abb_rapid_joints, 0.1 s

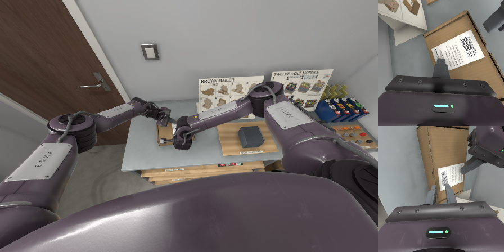R joints 72 20 -113 100 -53 -55 73, 465 -36 120, 56 -1 -83, 83 -2 56, 22. L joints 70 10 -113 44 -29 31 16, 588 -19 91, 1 -62 -78, -84 42 -34, 0. Torso joints 883. Base. Head -12 58. Camera 124 -13 779, 52 -11 -85, -21 -98 0
T_ROB_R: MoveAbsJ [72.1,19.8,-113.0,99.6,-53.2,-54.7,72.9], vmax, fine, tool0;
T_ROB_R: g_MoveTo 22.2;
T_ROB_L: MoveAbsJ [69.8,10.1,-112.5,44.4,-29.5,31.2,15.7], vmax, fine, tool0;
T_ROB_L: g_MoveTo 0.0;
Set_torso [883.0];
Set_base [0.0,0.0,0.0];
Set_head [-12.1,58.0];

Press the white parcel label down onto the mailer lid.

T_ROB_R: MoveAbsJ [77.2,29.7,-112.5,108.1,-51.1,-48.5,68.9], vmax, fine, tool0;
T_ROB_R: g_MoveTo 50.2;
T_ROB_L: MoveAbsJ [71.8,13.9,-112.9,53.4,-28.4,26.9,18.6], vmax, fine, tool0;
Set_base [0.0,0.1,0.0];
